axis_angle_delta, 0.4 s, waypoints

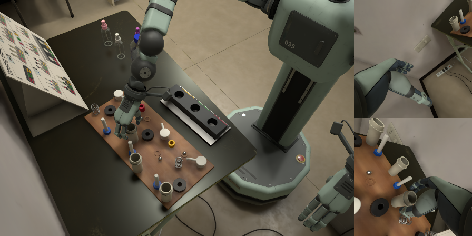R 620 -218 79, -1 -1 -100, 99 17 -1, 49, tips 13 8 105, 20 70 105, 5 71 105, -9 33 55. L 487 282 215, 0 0 -100, -100 0 0, 81, tips 13 10 103, 18 -89 104, 3 -89 105, -11 -90 102. Base. Camera 845 209 827, -39 -40 -83, -73 69 1

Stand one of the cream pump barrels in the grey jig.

right position: 0.0 0.0 -1.0; rotation: 0.25 -0.96 0.13 0.1; gripper: 4.9; thumb: 0.0 0.0 0.0; index: 0.0 -0.1 0.0; middle: 0.0 0.0 0.0; ring: 0.0 0.0 0.1
left position: 0.0 0.0 0.0; rotation: 0.41 -0.91 -0.06 0.1
base: 0.0 0.0 0.0
